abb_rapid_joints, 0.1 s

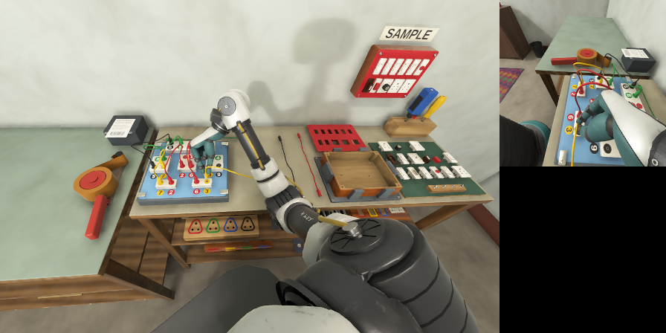R joints 35 21 107 67 -116 5, 464 -189 109, -45 28 -85, 75 64 -18, 0, tips 14 36 126, 18 51 125, 7 45 66, -10 41 59, -22 41 53. Torso joints 284. Base. Head -38 46. Camera 96 -53 578, 48 -42 -77, -61 -79 5
MoveAbsJ [34.7,20.8,107.0,67.1,-115.6,5.3], vmax, fine, tool0;
g_MoveTo 0.0;
Set_thumb [13.7,35.6,125.8];
Set_index [17.8,50.7,125.5];
Set_middle [6.6,44.6,65.8];
Set_ring [-9.8,41.4,58.9];
Set_little [-21.9,41.2,53.0];
Set_torso [284.1];
Set_base [0.0,0.0,0.0];
Set_head [-37.9,46.2];

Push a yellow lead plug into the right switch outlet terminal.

MoveAbsJ [35.1,21.5,107.3,68.4,-115.4,6.1], vmax, fine, tool0;
Set_thumb [15.8,49.8,121.7];
Set_index [18.8,41.4,122.2];
Set_middle [6.7,44.7,65.8];
Set_ring [-9.9,41.5,58.8];
Set_little [-21.6,41.3,52.9];
Set_base [0.0,0.1,0.0];
